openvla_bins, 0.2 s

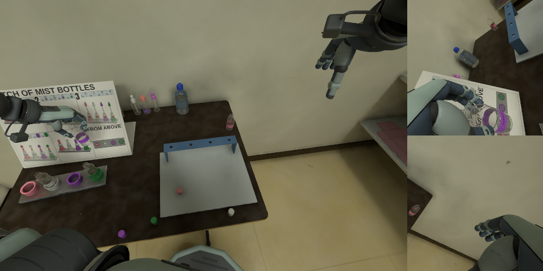R 244 -115 359, 0 61 79, 22 -77 60, 81, tips 13 -10 103, 18 89 104, 3 90 105, -11 90 102. L -406 -13 577, 0 61 79, -67 59 -46, 27, tips 11 -20 104, 20 -59 105, 5 -59 105, -8 -37 47. Base. Head 13 52. Camera 652, 0 -61 -79

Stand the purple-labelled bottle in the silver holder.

128 128 128 128 128 128 255 128 128 128 128 128 128 128 128 128 128 128 128 114 138 125 128 123 121 38 128 128 128 128 128 128 128 128 128 128 128 128 128 128 128 128 128
